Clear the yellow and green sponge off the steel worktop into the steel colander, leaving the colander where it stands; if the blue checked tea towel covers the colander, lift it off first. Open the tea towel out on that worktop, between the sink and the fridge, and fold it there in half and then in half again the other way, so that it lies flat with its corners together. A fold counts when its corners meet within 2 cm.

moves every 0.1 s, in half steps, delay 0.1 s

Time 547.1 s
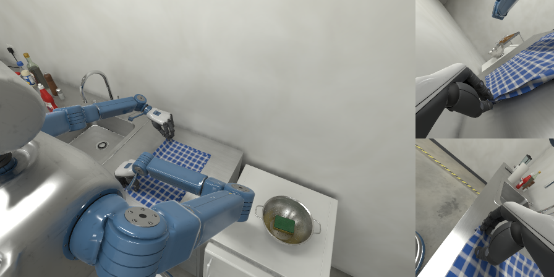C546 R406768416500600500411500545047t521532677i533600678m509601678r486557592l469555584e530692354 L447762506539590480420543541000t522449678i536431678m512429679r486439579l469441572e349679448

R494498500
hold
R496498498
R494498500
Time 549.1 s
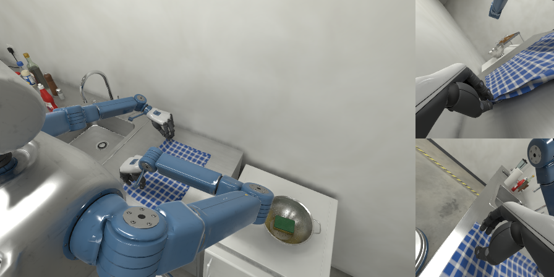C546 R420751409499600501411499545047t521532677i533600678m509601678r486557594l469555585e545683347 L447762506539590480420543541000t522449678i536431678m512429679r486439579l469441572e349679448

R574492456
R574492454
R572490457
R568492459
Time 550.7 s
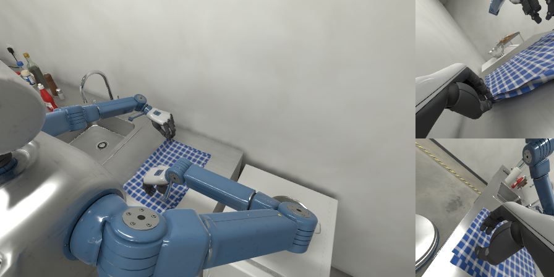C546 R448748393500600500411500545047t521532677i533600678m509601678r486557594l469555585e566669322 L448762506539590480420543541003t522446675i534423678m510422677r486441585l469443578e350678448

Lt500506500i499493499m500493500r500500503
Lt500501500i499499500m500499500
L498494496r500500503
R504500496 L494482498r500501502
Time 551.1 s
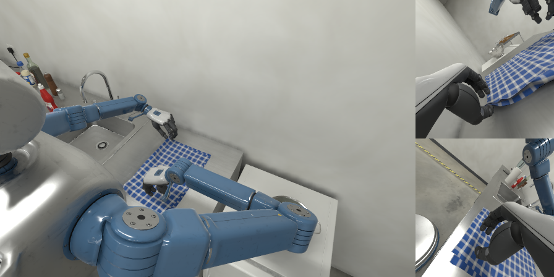C546 R448748393500600500411500545047t521532677i533600678m509601678r486557594l469555585e566669322 L448762506539590480420543541032t522460676i533407678m509407678r486442591l470444584e350678448

R508502492 L488468503r500501502
R510502490 L484456505
R511504487 L484452503t500502500i500498500m500498500
R515506487 L488456499500496502500t500505500i500495500m500495500
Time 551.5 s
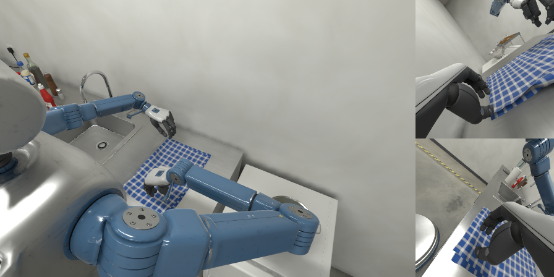C546 R450748392500600500411500545047t521532677i533600678m509601678r486557594l469555585e567669320 L446757507538590481420543541031t521460676i533408678m509407678r486443593l470444584e345677448

R517506485 L498460490502492506500t500504500e462482508
R519506485 L509464480503486512500
R517506485 L517466471505478518500
R517506485 L524470463505474520500
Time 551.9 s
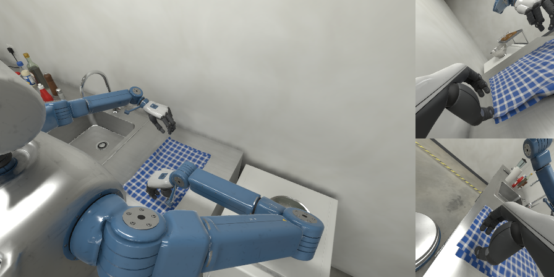C546 R453750389500600500411500545047t521532677i533600678m509601678r486557594l469555585e569667316 L445749506535592484415538537040t521464677i533403678m509403678r486443593l470444584e334672449

R519506483e510484490 L528470459507472520500
R519506483 L534472458507472520500
R519506487 L534478458507472522500e491446520
R519508485 L538482458507472522500e507440526
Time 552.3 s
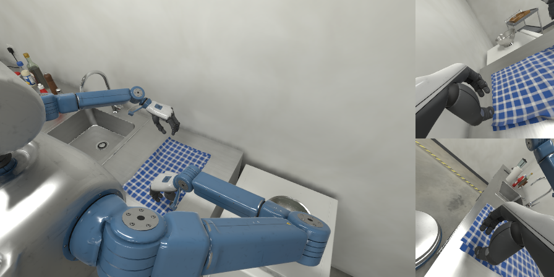C546 R457751387500600500411499545047t521532677i533600678m509601678r486557594l469555585e571665312 L450744499521598493404522519040t521464677i533403678m509403678r486443593l470444584e323664451

R519508485 L538486460507472520500e521434529
R517506485 L536490462505470512500e525446525
R515506487 L534494466500468504500e521474513
R515506485 L534502464498468500500e518510501
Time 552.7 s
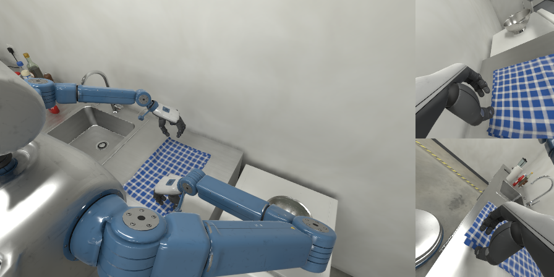C546 R461753384499600500411499545047t521532677i533600678m509601678r486557594l469555585e572663308 L457742492508600500400508498040t521464677i533403678m509402678r486443593l470444584e325650457

R515506485500500498500 L538506464500466500500e522534495
R515506487 L542512464500466502500e530544493
R515506487 L544514466500464502500
R515508487 L544514466500464502500
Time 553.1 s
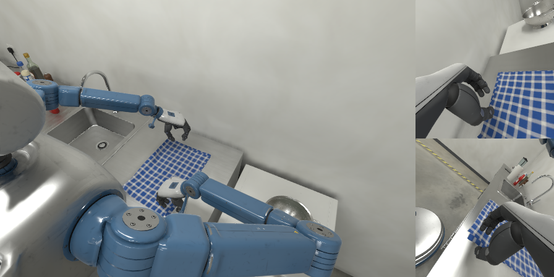C546 R465755381500600500411500545047t521532677i533600678m509601678r486557594l469555585e574661303 L466744484506600501405506471040t521464677i533403678m509402678r486443593l470444584e330657456

R513510487 L544516466500462502500
R510512492 L544516466500462502500
R506510494 L544516466500464504500
R502510496 L545516468500464504500e567546485
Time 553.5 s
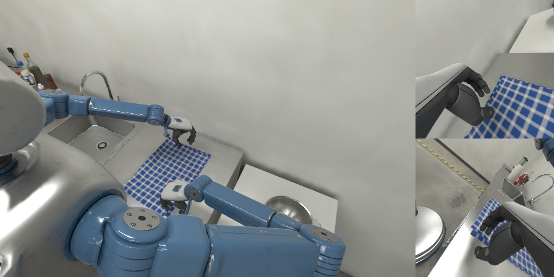C546 R468757379500600500411500545047t521532677i533600678m509601678r486557594l469555585e574661301 L475747478505600501414505449040t521464677i533403678m509402678r486443593l470444584e337665454

R500512498 L543516468500462504500e571542485
R500512498 L542518466500462504500e575542480
R498512498 L543516468500464504500
R498512498 L541516468500464504500
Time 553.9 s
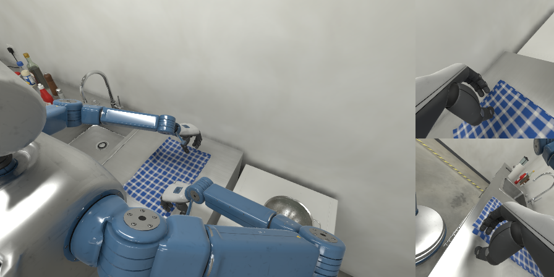C546 R469760379500600500411500545047t521532677i533600678m509601678r486557594l469555585e574662300 L485750472503600501431503427040t521464677i533403678m509402678r486443593l470444584e350674450

R498512498 L539516468500466504500
R498508498 L531512473500472504500
R496506500 L519508481500480502500
R496504500 L508506490502490502500
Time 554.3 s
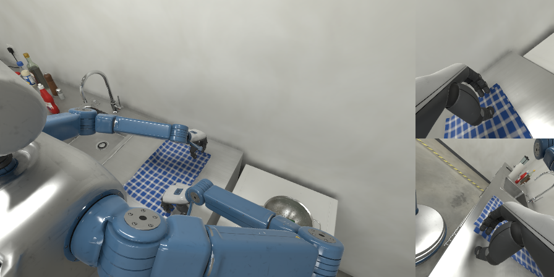C546 R469763379500600500411500545047t521532677i533600678m509601678r486557594l469555585e573663301 L494753466501600501451501413040t521464677i533403678m509402678r486443593l470444584e365681445

hold
hold
L496498500
hold
